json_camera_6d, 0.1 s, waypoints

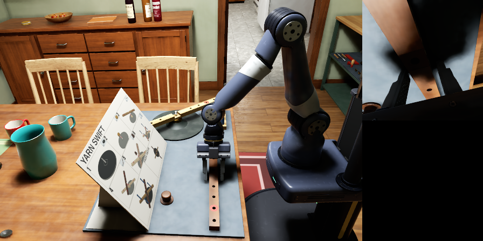R 113 195 970, 2 99 15, 99 -1 -11, 46. Base. Camera 721, -6 -84 -54
{"arm": {"position": [0.113, 0.195, 0.970], "rotation": [0.104, -0.150, 0.983, 0.994, -0.006, -0.106], "gripper": 0.046}, "base": [0.000, 0.000, 0.000]}

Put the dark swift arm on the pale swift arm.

{"arm": {"position": [0.113, 0.195, 0.970], "rotation": [0.103, -0.152, 0.983, 0.995, -0.004, -0.104], "gripper": 0.000}, "base": [0.000, 0.000, 0.000]}
